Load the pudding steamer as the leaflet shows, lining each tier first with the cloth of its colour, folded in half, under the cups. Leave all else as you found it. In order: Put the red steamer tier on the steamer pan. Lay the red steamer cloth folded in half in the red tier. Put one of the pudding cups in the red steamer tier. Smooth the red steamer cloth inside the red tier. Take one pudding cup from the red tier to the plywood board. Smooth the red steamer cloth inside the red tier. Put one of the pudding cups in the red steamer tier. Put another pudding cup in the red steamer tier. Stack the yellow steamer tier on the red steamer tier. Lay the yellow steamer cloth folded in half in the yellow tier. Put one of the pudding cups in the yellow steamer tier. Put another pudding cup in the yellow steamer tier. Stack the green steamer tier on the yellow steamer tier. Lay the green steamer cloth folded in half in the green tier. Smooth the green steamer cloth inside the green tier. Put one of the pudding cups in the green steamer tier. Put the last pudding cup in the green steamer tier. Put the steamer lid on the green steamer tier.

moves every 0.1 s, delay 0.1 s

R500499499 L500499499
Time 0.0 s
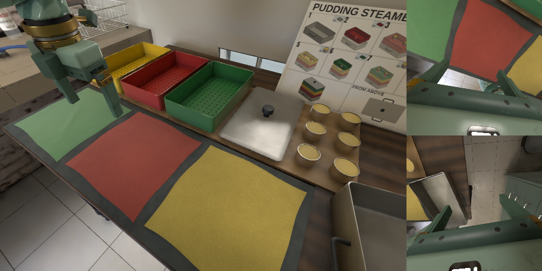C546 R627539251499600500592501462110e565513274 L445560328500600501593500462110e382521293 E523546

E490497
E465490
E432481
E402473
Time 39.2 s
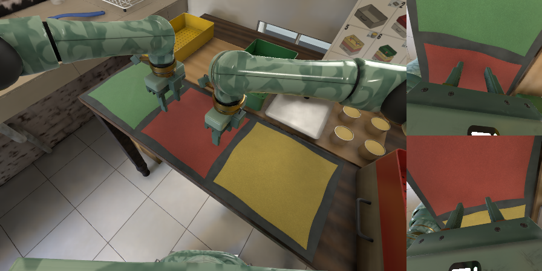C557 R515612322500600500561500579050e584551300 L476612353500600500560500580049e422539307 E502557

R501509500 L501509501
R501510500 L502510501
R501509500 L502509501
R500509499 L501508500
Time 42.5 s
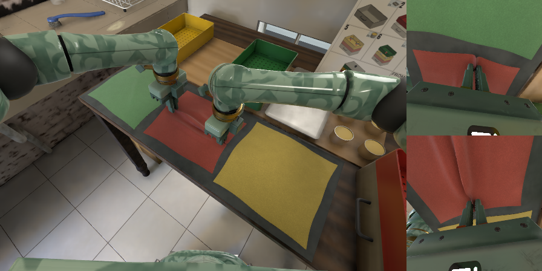C557 R515618322500600501561499580008e583555300 L476619354500600500561500579007e424544307 E502557

L499501499500500500506
R500501499499500501495 L499501499500500500495
hold
R500502499500500500500 L500501500
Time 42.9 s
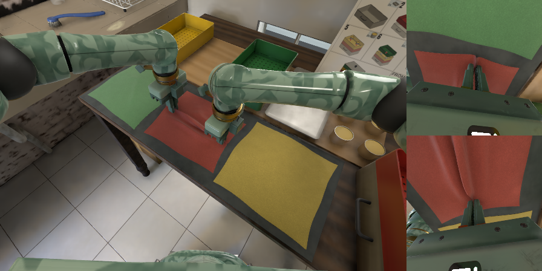C557 R515618322500600500561500580003e583556300 L476619354500600501561499579007e424544307 E502557

hold
hold
hold
R500496499 L500496500
R500489499 L500489500
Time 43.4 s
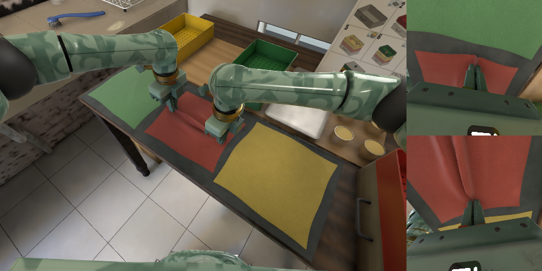C557 R515618322500600501561500580003e583556300 L476619354500600500561500579002e424544307 E502557

R501480500 L499480500
R500475500 L499474499
R500473499 L500472499
R500473499 L500473500
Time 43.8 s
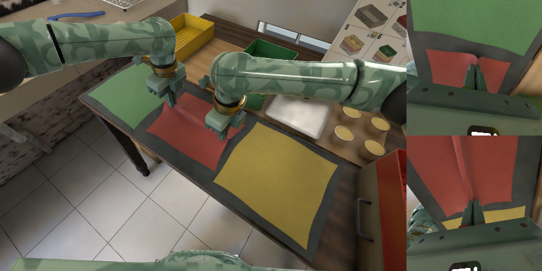C557 R515611322500600501561500580003e584550300 L476611354500600501561499579002e423539307 E502557

R500473500 L500473500
R500473500 L500473499
R500473499 L500473499
R500473499 L500473500
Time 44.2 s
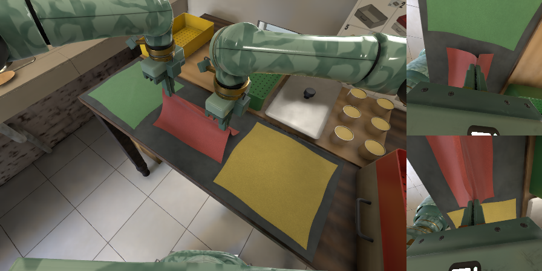C557 R515599322500600500560500580003e584542301 L476599354500600501561499579002e422533307 E502557

R500473500e500484500 L500473500
R500473500e499485500 L500473500
R500473500 L500473499
R500473499 L500473499
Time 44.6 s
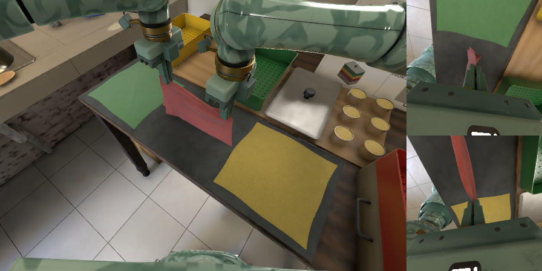C557 R515587322500600500560500580003e584534301 L476587354500600500561499579002e421526306 E502557

R500473499 L500473500
R500473500 L500473500
R500473500 L500473499
R500473499 L500473499
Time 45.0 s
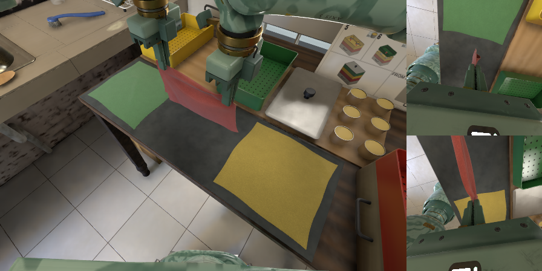C557 R515575322500600500560500580003e584525301 L476575354500600500561499579002e422519305 E502557

R500473499 L500473500
R500474500 L500473500
R500476500 L500475500
R500479499 L500479500
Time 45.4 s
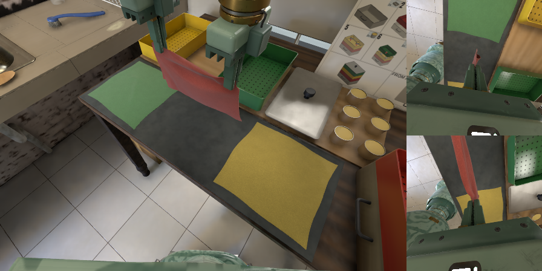C557 R515563322500600500560500580003e583517299 L476563354501600500561500579002e424513303 E502557

R500484499 L500484499
R500488500 L500488499
L500494500
R500498499
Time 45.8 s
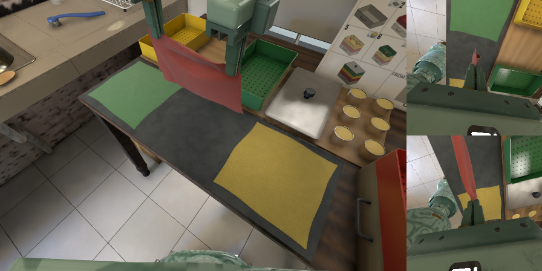C557 R515556322500600500560500580003e582512298 L476556354500600500561500579002e425509302 E502557

hold
hold
hold
hold
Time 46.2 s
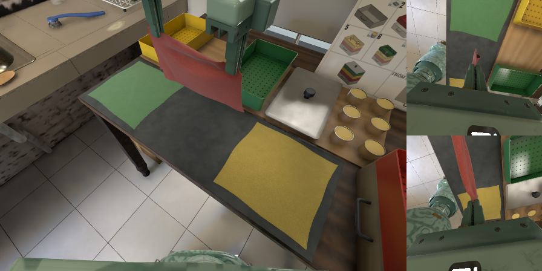C557 R515555322500600500560500580003e582511298 L477555354500600500561500579002e425509302 E502557

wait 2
B500500498
B500500492
L500499499 B500500484
B501500475
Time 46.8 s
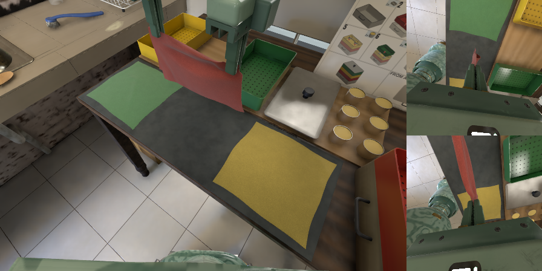C557 R515556322500600500560500580003e582511298 L477556354501600500561500579002e426509302 E502557

B501500466
B501499458
R501499499 B501499450
L501499499500500501500 B501500443
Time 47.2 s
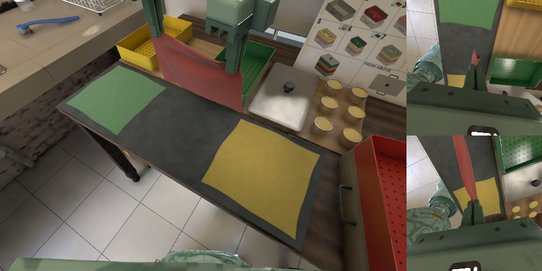C557 R515556322500600500560500580003e582511298 L477556354501600500561500579002e426509302 E502557

B501499437
B501499432
B501499428
B501499424
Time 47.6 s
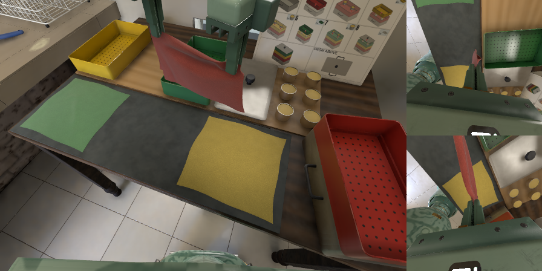C557 R515555322500600500560500580003e582511298 L476555354500600500561500580002e426509302 E502557

B501499422
B502499420
B502499420
B501499421
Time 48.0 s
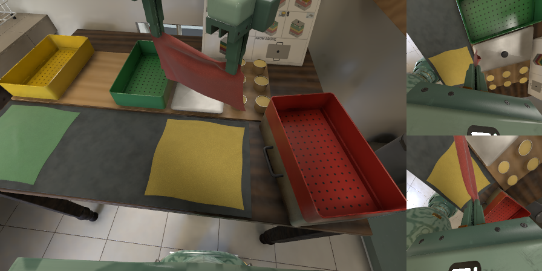C557 R515555322500600500560500580003e582511298 L476555354500600500561500579002e426509302 E502557

B501499422
B501500424
B501500428
B501499433
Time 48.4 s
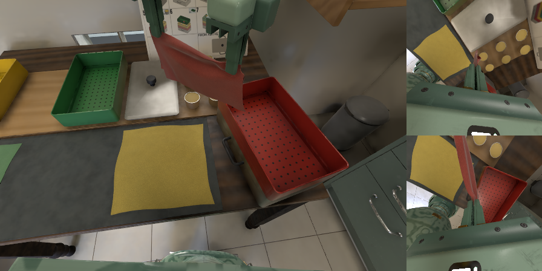C557 R515555322500600500560500580003e582511298 L476555354500600500561500579002e426509302 E502557

B501499438
B501499444
B501500451
B501500458
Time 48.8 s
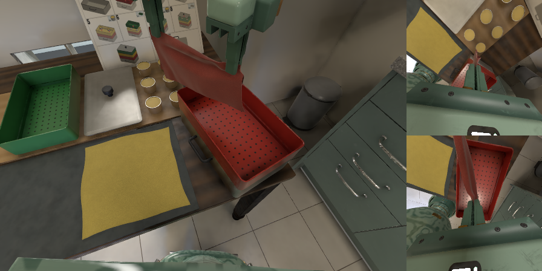C557 R515555322500600500560500580003e582511298 L476555354500600500561500579002e426509302 E502557

B501499466
B501500475
B500500484
B500500493
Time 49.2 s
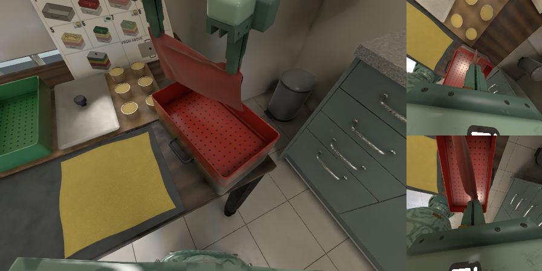C557 R515555322500600500560500580003e582511298 L476555354500600500561500579002e425509302 E502557

hold
hold
hold
hold
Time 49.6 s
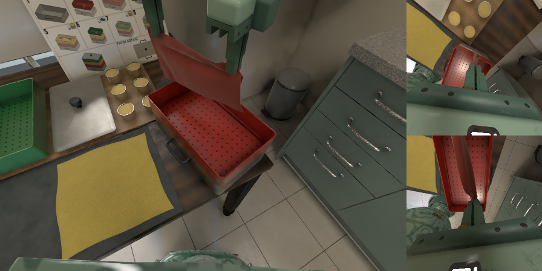C557 R515555322500600500560500580003e582511298 L477555354500600500561500579002e426509302 E502557

hold
hold
hold
hold
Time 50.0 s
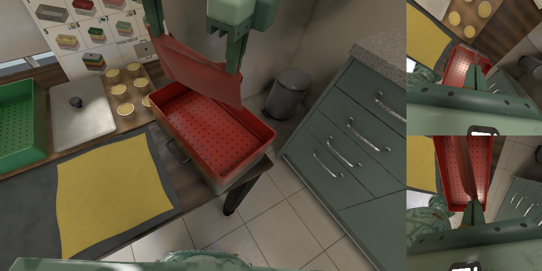C557 R515555322500600500560500580003e582511298 L476555354500600500561500579002e426509302 E502557

hold
hold
hold
hold
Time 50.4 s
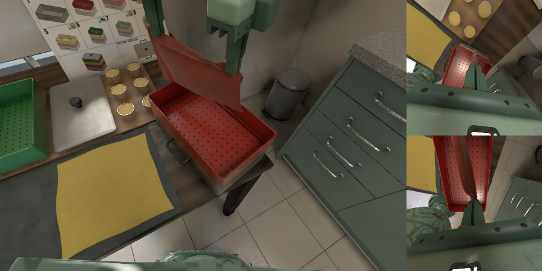C557 R515555322500600500560500580003e582511298 L476555354500600500561500579002e426509302 E502557

hold
hold
hold
hold
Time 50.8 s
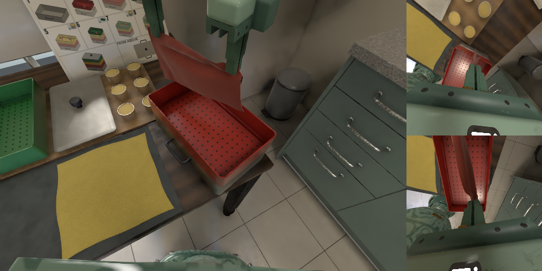C557 R515555322500600500560500580003e582511298 L476555354500600500561500579002e426509302 E502557

hold
hold
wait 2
R499500493500502500500 L500499495500502500500
R497500485500504500500 L501500489500504500500
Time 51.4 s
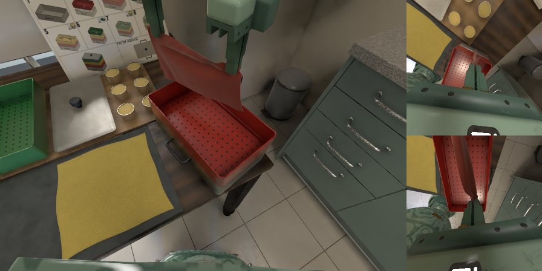C557 R515555322500600500560500580003e582511298 L476555354500600500561500579002e426509302 E502557

R496499477500506500500 L502499483500506500500
R495499472500507500500 L502499479500507500500
R494500470499508500500 L502500478500507500500
R494500470499508500500 L502500478499508500500
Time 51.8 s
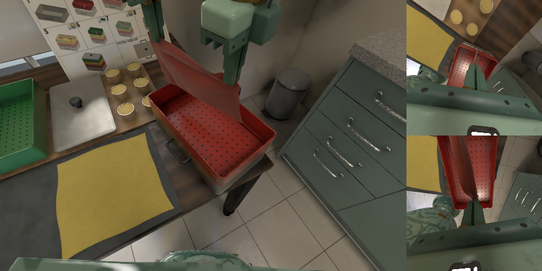C557 R513556313500600501567499575003e583508296 L477555347500600501567500574002e421508301 E502557

R494500470499508500500 L502500478499508500500
R494500470500508500500 L502501478500508500500
R493504473500506500500 L500504479500506499500
R492510478499505500500 L496510482499504499500
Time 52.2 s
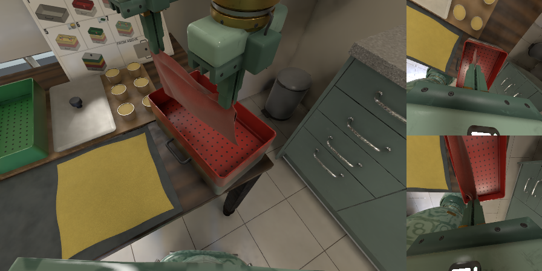C557 R511556300500600501576500565003e583503294 L478556338500600501576500565002e417507299 E502557

R492518485e492510507 L494518488499503500500
R492524491 L493524492
R495524495500500500500 L495525495
R497522497 L497522497
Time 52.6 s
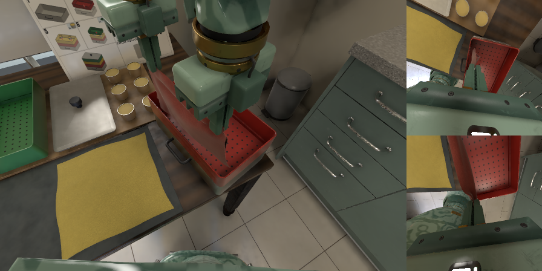C557 R507563293500600500578500562003e579505296 L476563332500600500578500562002e411510298 E502557

R499517498 L499517498
R500512499 L500512499
R500506499 L500506499
hold
